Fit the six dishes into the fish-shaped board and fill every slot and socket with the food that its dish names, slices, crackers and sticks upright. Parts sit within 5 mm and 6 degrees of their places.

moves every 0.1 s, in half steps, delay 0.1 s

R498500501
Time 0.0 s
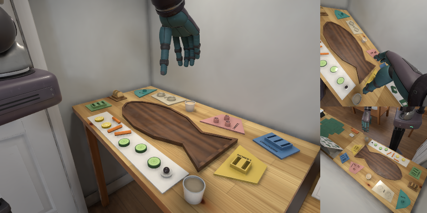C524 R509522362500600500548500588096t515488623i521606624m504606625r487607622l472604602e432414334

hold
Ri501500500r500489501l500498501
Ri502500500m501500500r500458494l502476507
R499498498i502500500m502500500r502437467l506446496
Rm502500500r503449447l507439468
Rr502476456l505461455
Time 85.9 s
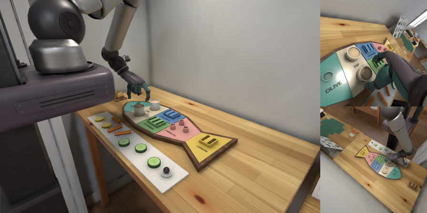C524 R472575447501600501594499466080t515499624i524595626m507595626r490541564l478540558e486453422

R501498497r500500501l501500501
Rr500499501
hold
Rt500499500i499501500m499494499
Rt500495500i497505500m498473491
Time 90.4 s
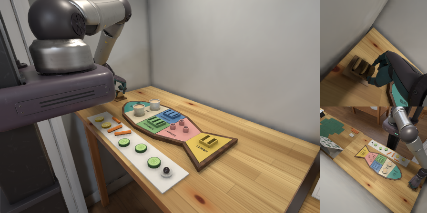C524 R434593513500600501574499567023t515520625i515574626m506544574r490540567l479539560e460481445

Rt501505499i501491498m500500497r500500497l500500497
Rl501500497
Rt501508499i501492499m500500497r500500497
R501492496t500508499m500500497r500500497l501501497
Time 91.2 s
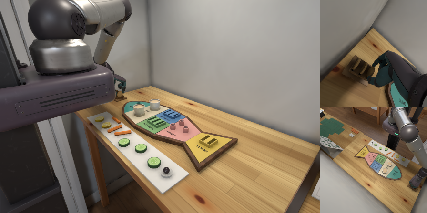C524 R434591513500600500574499567021t515520624i515570625m506544568r490540561l479540555e460480444

R506430494501502502500m500500497r500501498l500501498
R527416475503502503500
R549414453504502505500
R575432431506500506500m500501498r500501499l500501499
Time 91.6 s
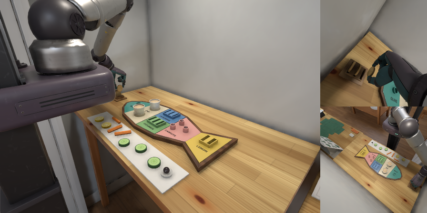C524 R436579511499600502575500567020t515522624i515570626m506544565r490541558l479541552e463472442

R592458414509500507500e585430435
R602482406510500509500
R605494403510502509500r499501499
R603498403510502509500
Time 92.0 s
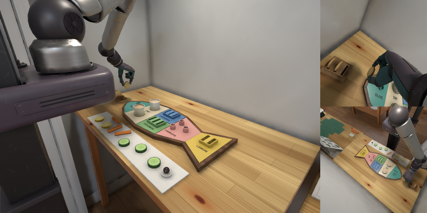C524 R452572497495600507575499567020t515522624i515569625m506545563r490541557l478541552e477458431

R603500403510502509500
R603500403510502509500e581474413
R605500403510502509500e584482404
R605498403510500509500e584488396
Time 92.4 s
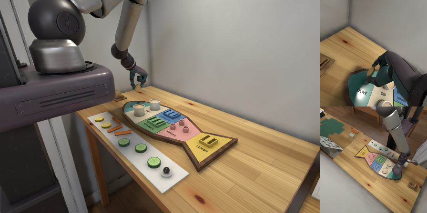C524 R470572481489599513575500566020t515522624i515569625m506545563r490542557l478542552e491451417

R605498403510500509500
R603498403512500509500t501509498i502491498
R603500403512502509500
R604502405512502509500e568512357
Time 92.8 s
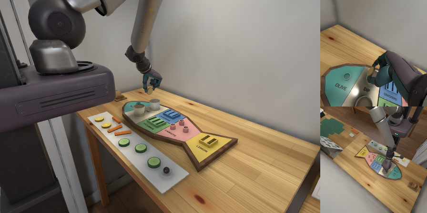C524 R488572465484597519576499565019t515523624i515569625m506545563r490542557l478542552e505449398

R600504407510502509500e560520353
R586510420509500507500
R568518435508500505500
R548530455
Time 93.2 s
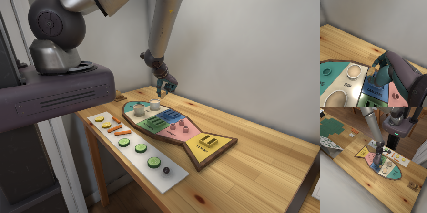C524 R505573450479595525576500565019t515523624i516569625m506545563r490542557l478542552e516452373

R532538470
R515542484
R508542493
R501530497
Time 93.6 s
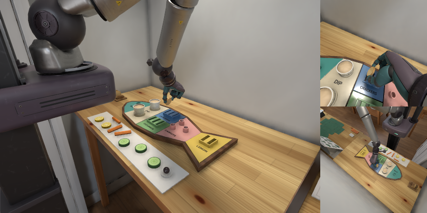C524 R510579445478594527576499565019t515523624i516569625m506545563r490542557l478542552e521460364

R499516498
R497504499501500502500
hold
hold
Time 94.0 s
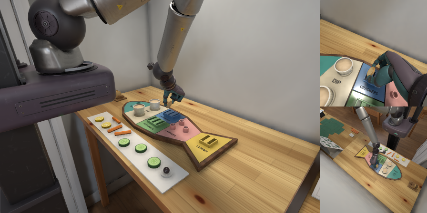C524 R510582445478594527576500565018t515523624i516569625m506545563r490542557l478542552e523464364

R499498498
R499500498
R499510498501500497500
R500520500
R500524500502498499500
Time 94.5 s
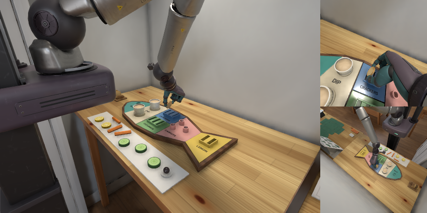C524 R511583445478594527576499565018t515523624i516569625m506545563r490542557l478542552e523465363

R499520498
R501512496
R502506493499500498500
R499504498491500493500
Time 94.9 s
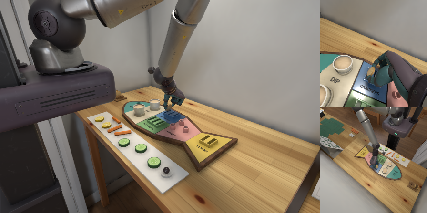C524 R511587445478594527576499566018t515523624i516569625m506545563r490542557l478542552e525469362

R493504505482500485500
R490504512473500478500e466452618
R486506515470500475500e453452634
R486508514469500473500e446460634
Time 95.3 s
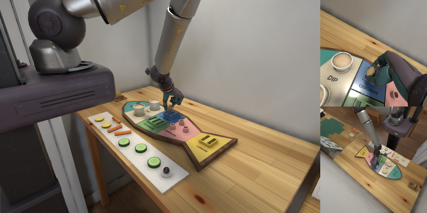C524 R510588446486598517575499566018t515523624i516569625m506545563r490542557l478542552e522465373

R487510511472500474500e446472621
R492506507479500482500e461484580
Re477494542
hold
